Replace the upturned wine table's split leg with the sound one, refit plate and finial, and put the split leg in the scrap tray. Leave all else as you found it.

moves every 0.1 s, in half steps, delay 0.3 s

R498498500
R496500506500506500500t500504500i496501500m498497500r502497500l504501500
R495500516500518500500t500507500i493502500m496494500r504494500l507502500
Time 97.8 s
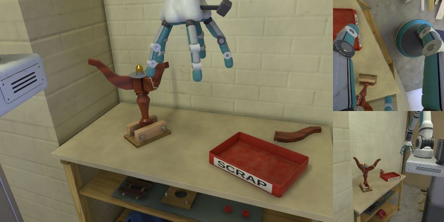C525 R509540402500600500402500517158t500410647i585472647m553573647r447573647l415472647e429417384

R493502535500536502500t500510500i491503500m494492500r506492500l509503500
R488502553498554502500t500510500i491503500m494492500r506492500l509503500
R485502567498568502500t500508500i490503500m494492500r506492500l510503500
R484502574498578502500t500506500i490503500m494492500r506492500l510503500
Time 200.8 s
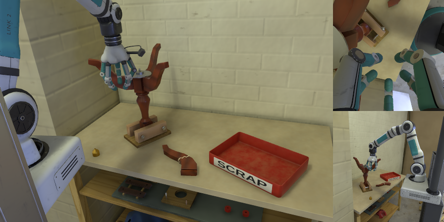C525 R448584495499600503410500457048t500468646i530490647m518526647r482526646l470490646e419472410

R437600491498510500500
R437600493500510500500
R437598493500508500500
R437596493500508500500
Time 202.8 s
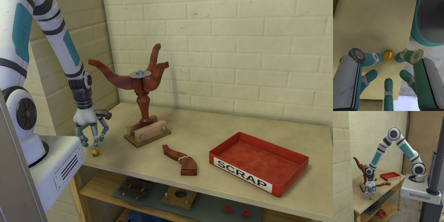C525 R415637490500600500404500474048t500468646i530490647m518526647r482526646l470490646e412487438

R506538498
R506550500
R504550500
R502542498
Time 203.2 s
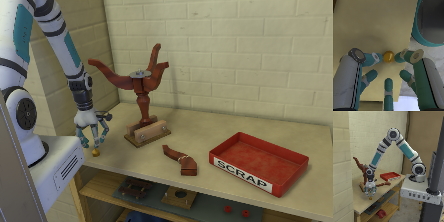C525 R415639490500600500404500474048t500468646i530490647m518526647r482526646l470490646e412488439

R502528498
R502512498
hold
hold
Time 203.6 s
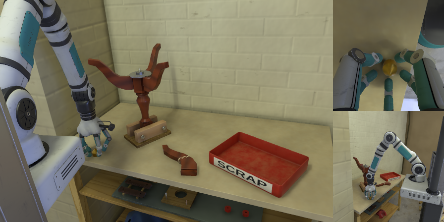C525 R416650490500600500404500474048t500468646i530490647m518526647r482526646l470490646e413495446

Rt500501500i498500500m499498500r501499500l501500500
R502498498500502500500t500504500i495501500m497496500r503496500l504501500
hold
Rt500504500i495502500m497496500r503496500l504501500
Rt500504500i495502500m497496500r503496500l504502500
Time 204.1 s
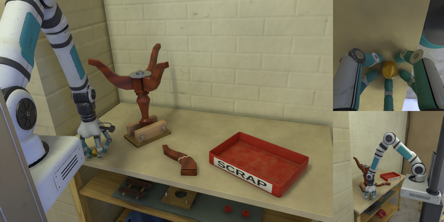C525 R416651490500600500403500474046t500469646i530490647m518525647r482525646l471490646e413496447

Rt500504500i495502500m497496500r503496500l504502500
Rt500504500i495502500m497496500r503496500l504502500
Rt500504500i495502500m500500499r503496500l504501500
Rt500504500i495502500m501501500r503496500l504501500
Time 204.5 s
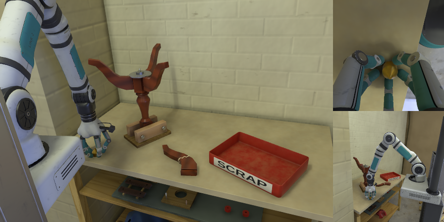C525 R416651490500600500403500475035t500474646i524492647m515521647r485521647l475492646e413496447

Rt500504500i497501500r503495500l504501500
Rt500500501i500500499r500499499l505501500
R500498498t500505497i489503494m495492496r506491494l508503495
Rt500511494i481506490m490486492r510485490l515505491
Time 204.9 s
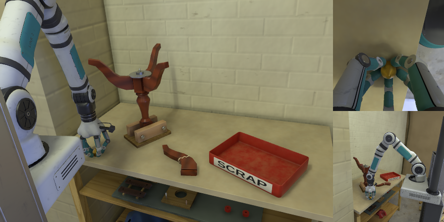C525 R416650490500600500403500475028t500479647i520494648m514520647r488517648l480493647e413496447

Rt500512493i479506488m490486491r511484489l516505490
R502492498i480506489
R502482498
R502470498l515506491
R504458500502498500500
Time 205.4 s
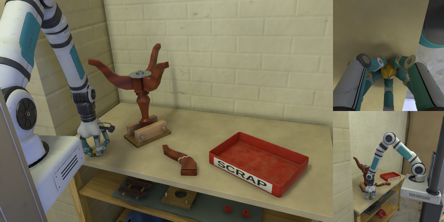C525 R416651490500600500403500475024t500481646i519494647m512517646r489516646l482494646e413496447

R512438499500496500500t500512493i479506487m491486491r512484489l517506490
R524418498500494502500t500514492i476507485m489484489r513482487l519507488
R538402499500490502500t500515491i474508483m488482487r514480485l521508486
R550394500500486500500
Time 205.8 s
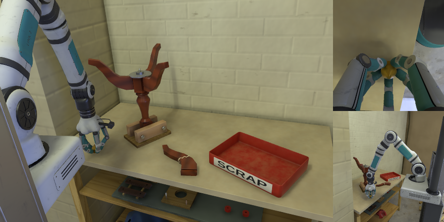C525 R416645490500600500403500474024t500481646i519494647m512517645r489515646l482494646e413492443

R558392501500484500500t500515491
R562394501502484502500
R564396503502482502500
R565396507502482500500
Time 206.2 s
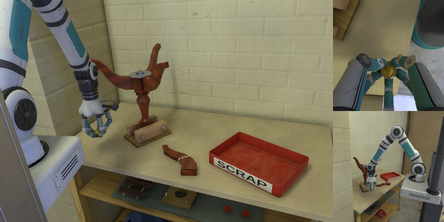C525 R423625491499600501406500467023t500481645i518494647m512517645r489515646l482494645e415481430

R565396511500482500500
R563398515500480500500
R562400525500478500500
R561402535502478498500
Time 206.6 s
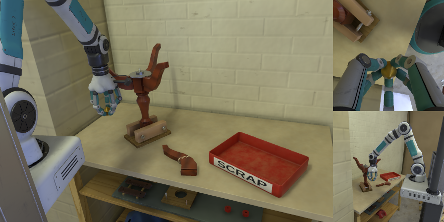C525 R437603492498600502411500455023t500481645i519494646m512517645r489515646l482494645e418474416

R560408549500476498500
R559416562498474498500
R558428574498472498500
R554442580498472498500
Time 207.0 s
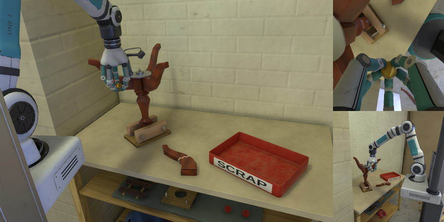C525 R450581497498600503419500442023t500481645i519494646m512517645r489515646l482494645e420472411

R548470574500474498500
R539496561500478498500
R521518532
R507530509
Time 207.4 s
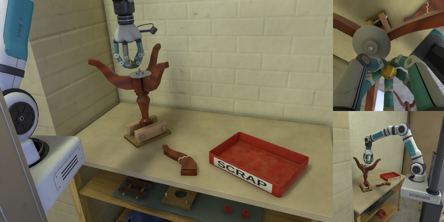C525 R462566513499600500432499426023t500481645i519494646m512517645r489515646l482494645e425478421

R500520498i473507483r514479485
R500506496
hold
R500498498
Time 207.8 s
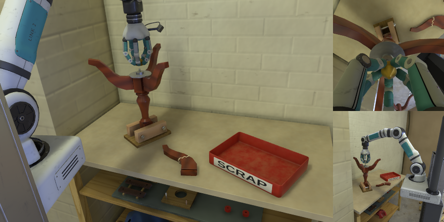C525 R468569521499600500440499420023t500481645i519494646m512517645r489515646l482494645e429484430

hold
hold
hold
R498498498
hold
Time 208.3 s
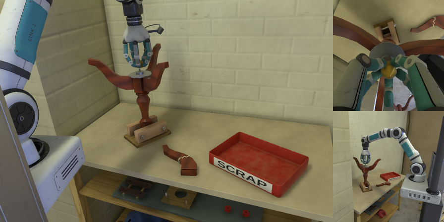C525 R468570521500600500440500420023t500481645i518494647m512517645r489515646l482494645e429484430

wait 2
R500500500
R498504502
R498510500
R498512498
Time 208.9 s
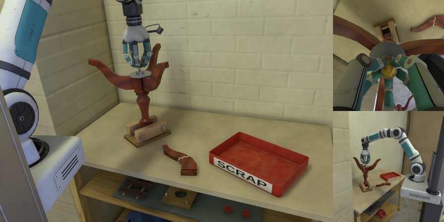C525 R467570521500600500440500420023t500481645i518494647m512517645r489515646l482494645e429484430

R500512498
R500512498
hold
hold
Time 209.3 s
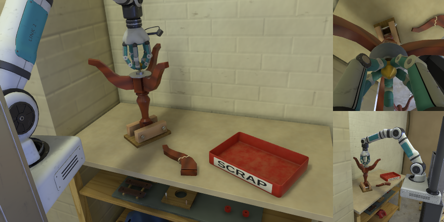C525 R467573522500600500440500420023t500481645i518494647m512517645r489515646l482494645e429484430

hold
R500500498500542500500t501514492i474506484m489483489r513480486l519508488
R500500498502586500500i475506485m490484490r512481487l518508489
R500500498502606500500t501513493i476506485
R500500498500608502500r512482487l517507489
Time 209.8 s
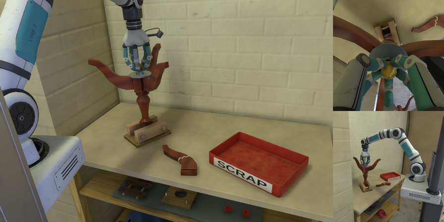C525 R467574522500600500440500420023t500481645i518494646m512517645r489515646l482494645e429485431

R500500498500606502500m490485491r511482488l517507490
R500500498500606500500i477506486
R500500498500606500500
R500500498502606500500
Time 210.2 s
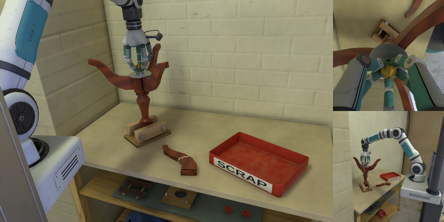C525 R467574522500600500402500478023t500481645i518494646m513516645r490515646l482494645e429485431

R500500498502608500500
R500500498500608500500
R500500500500606502500
R500500500502606500500
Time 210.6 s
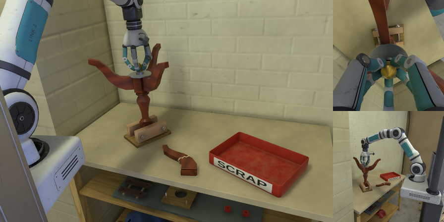C525 R467574522500600500415500553023t500481645i518494646m513516645r489515646l482494646e429484430

R500500498502606500500
R500500500500606500500
R500500500500606500500t501513493i477507486m491486491l517506490
R500500500500606500500
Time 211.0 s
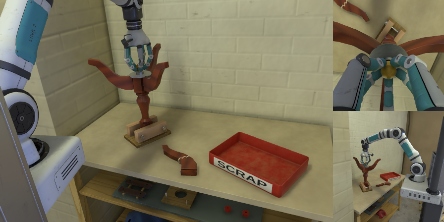C525 R467574522500600500479500598023t500481646i518493646m512516645r489515646l482494646e429485431

R500500500502606500500
R500500500502606500500
R500500500500608500500
R500500500500608500500
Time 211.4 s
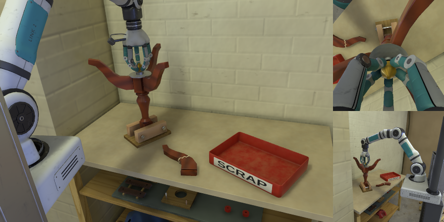C525 R467574522500600500554500584023t500480646i518494646m512516645r489515646l482494646e429485431

R500500500502606500500
R500500500502606500500
R500500500500606500500
R500500500500606500500
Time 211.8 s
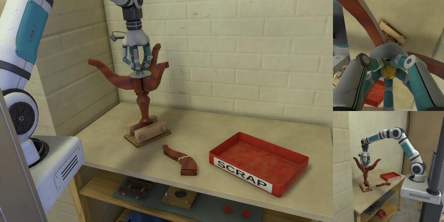C525 R467574522500600500598500521023t500481646i518494646m512516645r489515646l482493646e429485431

R500500500500606500500
R500498500500606500500
R500498500500606500500
R500500500502608500500
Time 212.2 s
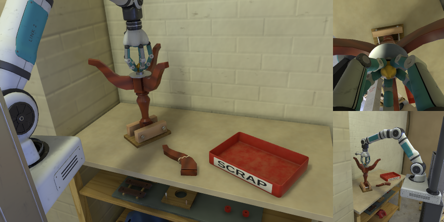C525 R467574522500600500584500446023t500481645i518494646m512516645r489515646l482494646e429485431

R500498500502606500500
R500498500500578500500
R500498500500538500500
hold
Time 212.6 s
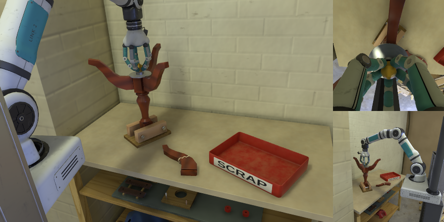C525 R467574522500600500521500402023t500481645i518494646m512517645r489515646l482494646e429485431

hold
Rt501512493i478505487m491487492r511483489
Rt500506497i489503494m496493496r505492495l508503496
Rt500499500i499500500m500499500r500499500l500500501
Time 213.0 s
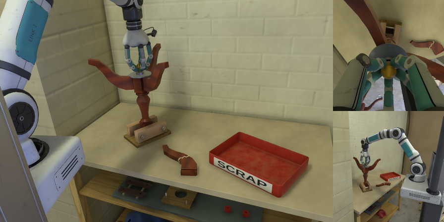C525 R467574522500600500484500401023t500481645i518494646m512517645r489515646l482494646e429485431

Ri501500500m501500500r499500500l499500500
R502498498500496500500t500499500
Ri500500499m500500499r500500499l499500499
R500500498502490500500t500499499i501499499m500501499r499501499l499499499
R500498498502456500500t500495500i505498500m503504500r497504500l495498500
R500498498500416500500t500494501i507497500m504505501r496505500
R500498498500398500500i505498500m503504501
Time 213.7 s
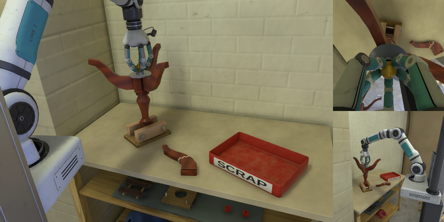C525 R467574522500600500486500401028t500479646i520494647m514518646r488517647l480493646e429485431

R500498498500394500500i502499500m501501501
R502498498500394500500m499499500
R502498498500394500500m499499500l499500500
R502498496500394500500
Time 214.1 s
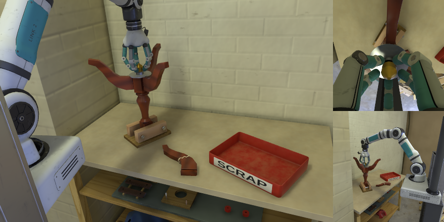C525 R467574522500600500536500407038t500474646i526492646m517523646r484522646l475492646e429485431

R500498496500394500500
R500498498500394500500
R500498498500394500500
R500498498500394500500
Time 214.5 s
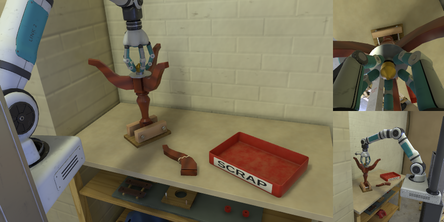C525 R467574522500600500592500460039t500473646i526492646m516522646r484523646l474492646e429485431

R500498498500394500500
R500498498500394500500
R502498498500394500500
R502498498500392500500
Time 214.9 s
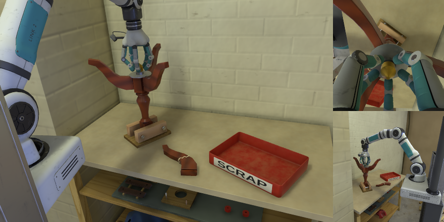C525 R467574522500600500593500536039t500473646i526492646m516522646r484523646l474492646e429485431

R500500498500392500500
R500500498500394500500
R500498498500394500500
R500498498500394500500
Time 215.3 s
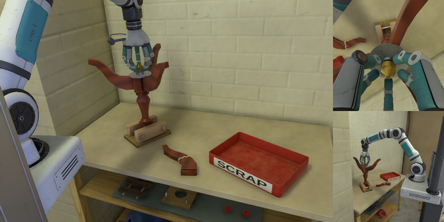C525 R467574522500600500540500592039t500473646i526492646m516522646r484523646l474492646e429485431

R500498498500394500500
R500498498500394500500
R502498496502394500500
R502498496502394500500
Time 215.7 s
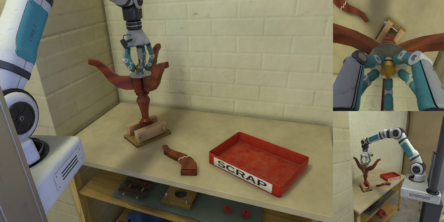C525 R467574522500600500463500593039t500473646i526492646m516522646r484523646l474492646e429485431

R500498498500394498500
R500498498500394498500
R500498498500394500500
R502498498500394500500
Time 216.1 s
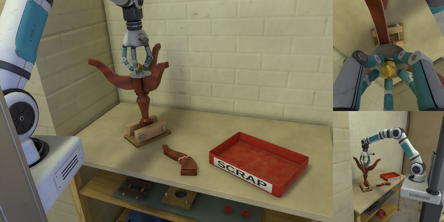C525 R467574522500600501408499539039t500473646i526492646m516522646r484523646l474492646e429484430

R500498498500394500500
R500498498500394500500
R500498498500420500500
R500498498500464500500
